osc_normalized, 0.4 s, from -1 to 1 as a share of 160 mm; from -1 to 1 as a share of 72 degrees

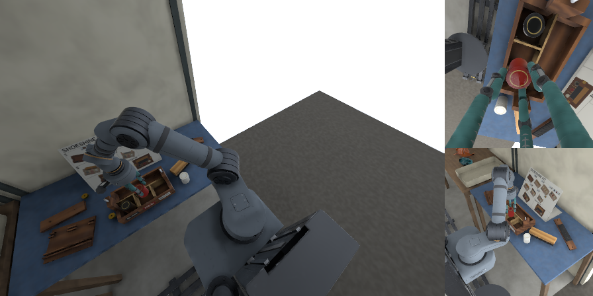R 484 295 164, -1 -1 -100, 49 87 -1, 51. Base. Camera 1 126 878, 50 -36 -79, -58 -81 0

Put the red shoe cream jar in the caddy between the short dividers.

[0.016, 0.047, -0.083, 0.000, 0.003, -0.001, 0.32, 0.000, 0.000, 0.000]
